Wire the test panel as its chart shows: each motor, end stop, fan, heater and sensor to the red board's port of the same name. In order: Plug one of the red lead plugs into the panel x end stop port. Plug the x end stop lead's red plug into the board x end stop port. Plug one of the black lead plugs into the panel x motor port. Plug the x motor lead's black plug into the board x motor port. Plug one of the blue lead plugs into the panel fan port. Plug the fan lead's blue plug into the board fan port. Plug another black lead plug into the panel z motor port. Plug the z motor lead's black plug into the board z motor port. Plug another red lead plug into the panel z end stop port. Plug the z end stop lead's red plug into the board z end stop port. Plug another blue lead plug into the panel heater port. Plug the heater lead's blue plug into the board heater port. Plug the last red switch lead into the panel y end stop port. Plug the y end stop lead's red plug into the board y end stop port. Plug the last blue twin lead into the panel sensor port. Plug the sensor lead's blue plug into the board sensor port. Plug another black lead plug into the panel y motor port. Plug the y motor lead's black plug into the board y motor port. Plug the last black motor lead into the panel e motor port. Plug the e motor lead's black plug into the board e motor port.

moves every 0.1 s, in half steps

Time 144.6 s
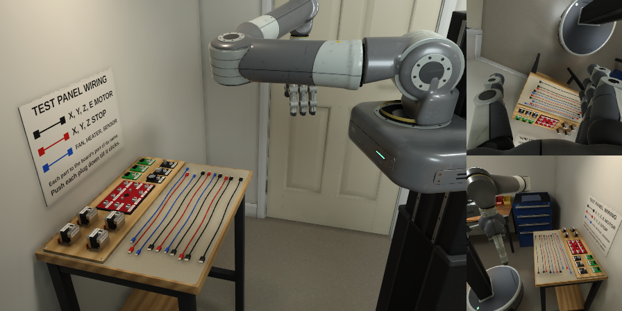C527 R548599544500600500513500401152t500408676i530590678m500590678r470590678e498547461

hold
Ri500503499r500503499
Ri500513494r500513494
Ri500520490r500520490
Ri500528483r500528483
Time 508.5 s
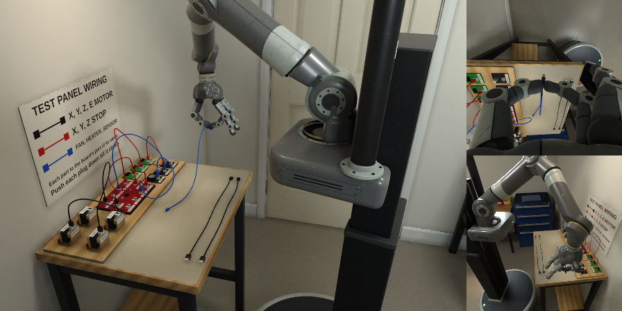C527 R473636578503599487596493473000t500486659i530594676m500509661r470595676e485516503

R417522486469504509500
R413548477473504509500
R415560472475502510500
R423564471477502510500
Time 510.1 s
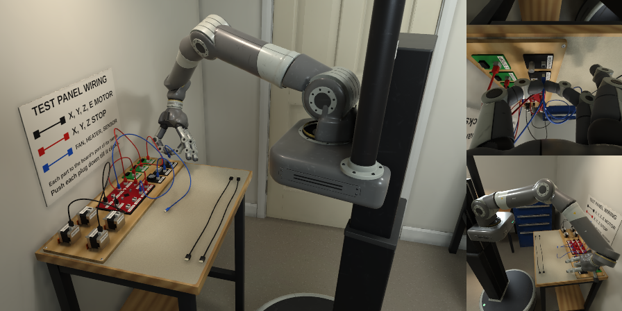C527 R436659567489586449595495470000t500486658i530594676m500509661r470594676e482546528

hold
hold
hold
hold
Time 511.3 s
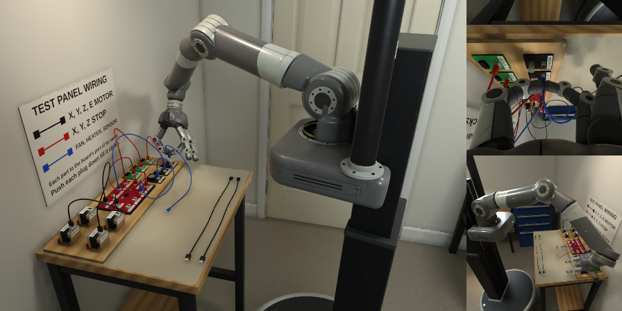C527 R436659567489586449595495470000t500486658i530594676m500509661r470594676e482546528

hold
hold
hold
hold
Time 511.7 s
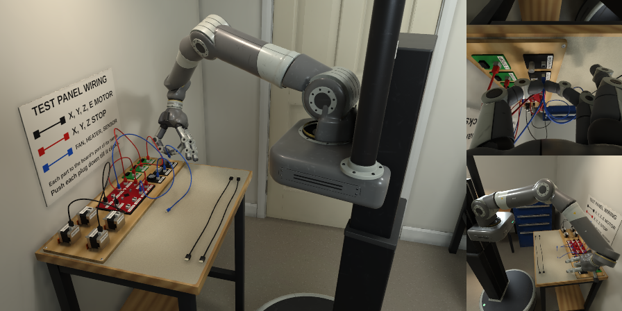C527 R436659567489586449595495470000t500486658i530594676m500509661r470594676e482546528

hold
hold
hold
hold
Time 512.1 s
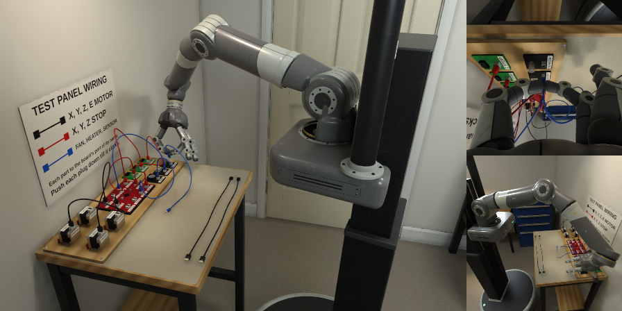C527 R436659567489586449595495470000t500486658i530594676m500509661r470594676e482546528

hold
hold
hold
hold
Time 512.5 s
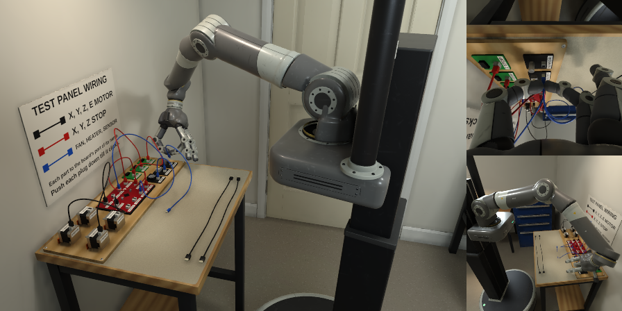C527 R436659567489586449595495470000t500486658i530594676m500509661r470594676e482546528

hold
hold
R502510501493498501500
R503520504487496504500
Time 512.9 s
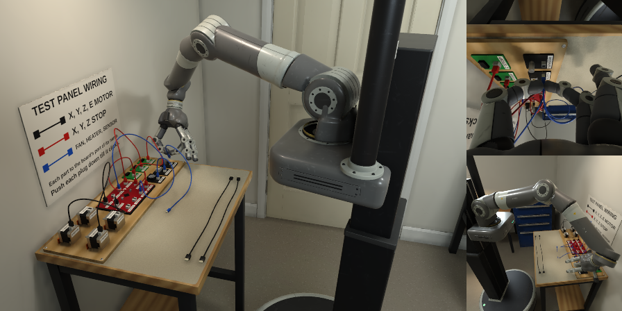C527 R436660566489585448596494471000t500486658i530594676m500509661r470594676e483548530

R504524506489498503500m500490494r500501500
R502518501m500491495
R500510496
R500506496
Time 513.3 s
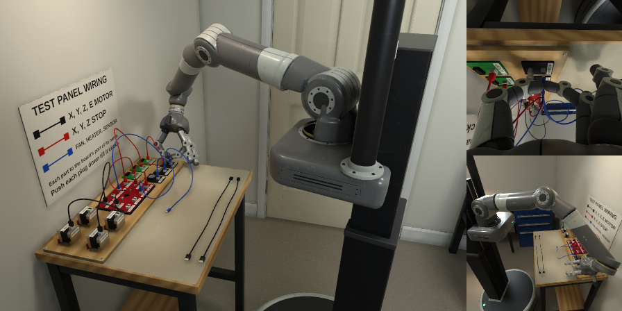C527 R436664567488582444596495472000t500486658i530594676m500509661r470595676e484553533

R500506500t500506496
R501504503503500499500
R501502503514500498500t500507496m500490494
R503500504527500496500t500508495m500488493
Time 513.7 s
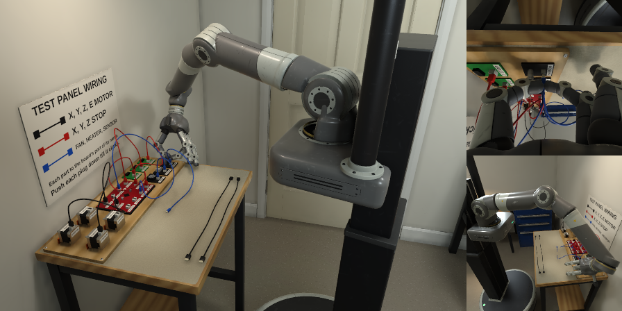C527 R436664567489584447596495472000t500487658i530594676m500510661r470595676e483551531

R503498504533498492500t500509494m500486491
R502498505534498491500t500508495m500487492r500499500
R501498507533498492500t500506496i500499500m500491494
R502500505532498494500m500490494
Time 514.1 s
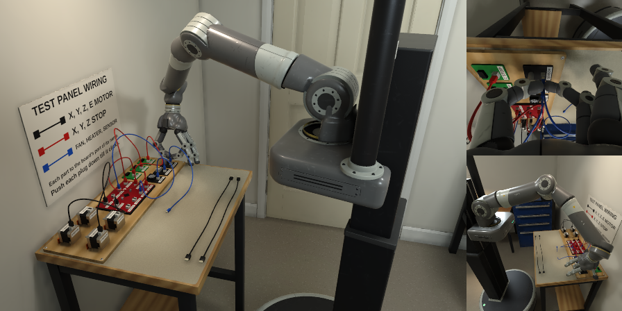C527 R437664568494595469596497473000t500487658i530594676m500510661r470594676e476543516

R501500503521498495500t500507495i500501500m500488492r500501500
R500500500508500497500t500508495i500501500m500486492
Rm500487492
Rt500506496i500499500m500489494r500499500
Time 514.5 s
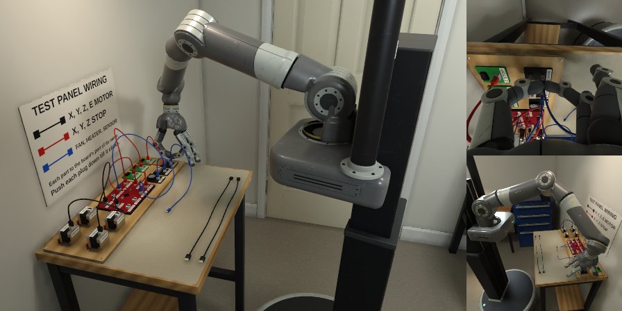C527 R437664569496597478596498473000t500487658i530595676m500510661r470595676e474541510

Rt500505497m500490495
hold
Rt500506497m500490494r500501500
Rt500506496m500489493
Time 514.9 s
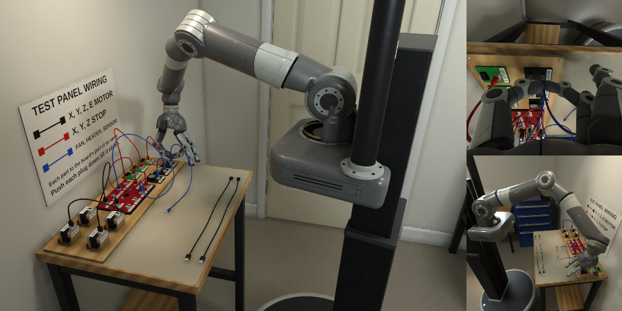C527 R437664569496597478596498473000t500487658i530594676m500510661r470594676e474541510

Rt500508495i500501500m500487491
Rm500486491
R500502500m500485491
R500506500
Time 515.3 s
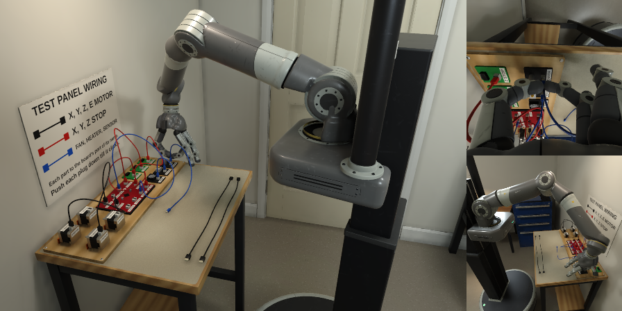C527 R437664569496597478596498473000t500487658i530595676m500510661r470595676e474541510

R500508500t500509495m500484490
R499512502t500511493m500481487
Rt500513492m500478485
Rt500515491m500476483
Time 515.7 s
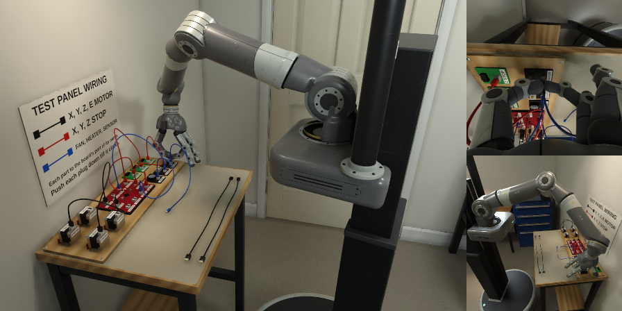C527 R437665569496597478596498473000t500487658i530595676m500510661r470595676e474542510

Rt500516489m500473481
Rt500518488m500471478
hold
R501510498
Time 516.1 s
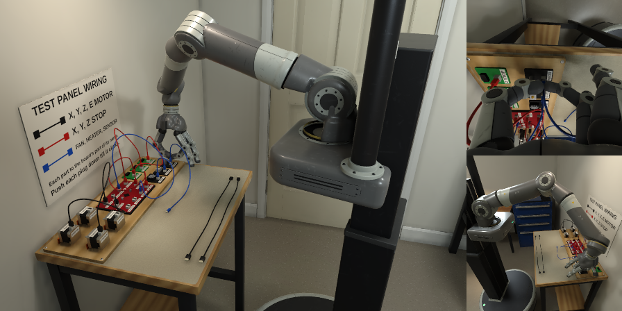C527 R437665569496597478596498473000t500487658i530595676m500510661r470595676e474542510

R501514498
R501518498
R501520498
hold
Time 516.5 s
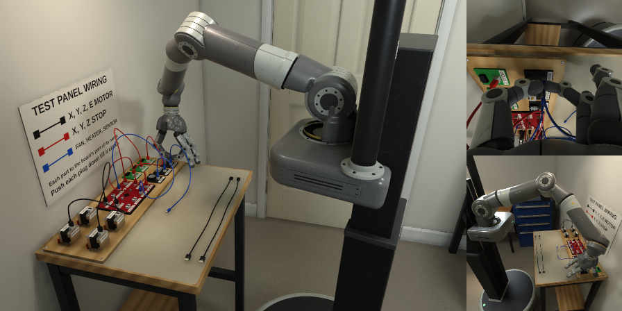C527 R437666569496597478596498473000t500487658i530595676m500510661r470595676e474543511

hold
R501506498
R501498498
R501496498
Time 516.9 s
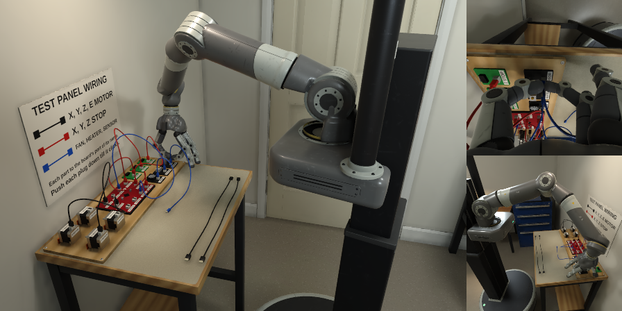C527 R437666569496597478596498472000t500487658i530595676m500510661r470595676e474542510

Rt500517489i500499500m500473480r500499500
Rt500517488m500472479
Rt500518487m500471477
Rt500514491m500477484
R500500500t500505497m500492495
R500502500t500499500m500501500
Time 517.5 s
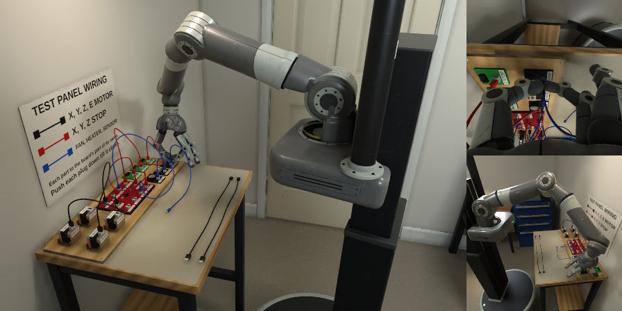C527 R437666569496597478596498473000t500486658i530594676m500509661r470594676e474542510

Rt500498500m500502500
R500500500t500496500m500504500
R501496503t500495500m500505500
R501490507t500493500i500514493m500506499r500514493
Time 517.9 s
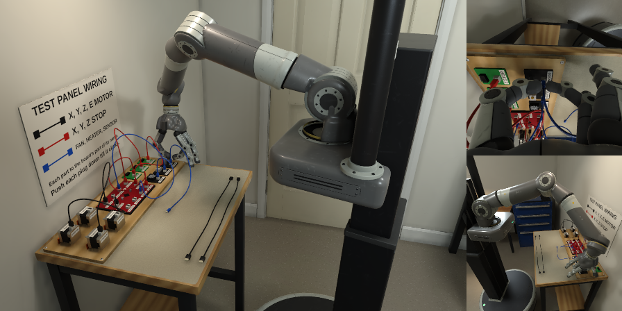C527 R437665569496597478596498473005t500484658i530594676m500513661r470594676e474542510

R503474511t500497500i500520489m500504499r500520489
R508456511t500499500
R516432513t500501500i500516489r500516489
R524416510i500512491r500512491
